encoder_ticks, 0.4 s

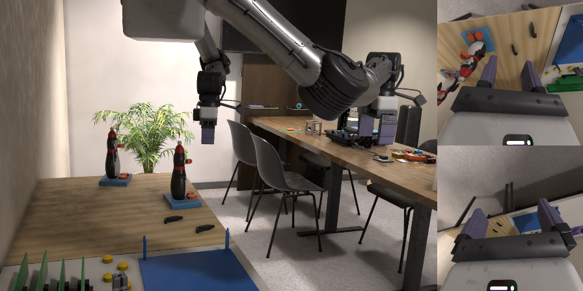R joints 46 20 -56 87 48 -100 51, 536 -103 1136, 0 0 -100, 0 -100 0, 94. L joints 35 49 -107 141 21 -87 -87, 137 177 1065, 0 0 -100, -13 -99 0, 46. Torso joints 652. Base. Camera 8 -1074 1323, 13 97 -22, 99 -12 4
2575,2279,1407,3040,2596,913,2625,94,2447,2605,826,3656,2291,1063,1063,46,652,0,0,2048

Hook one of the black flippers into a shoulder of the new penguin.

2575,2279,1407,3040,2596,913,2625,94,2432,2531,687,3510,2187,1167,835,75,652,0,0,2048
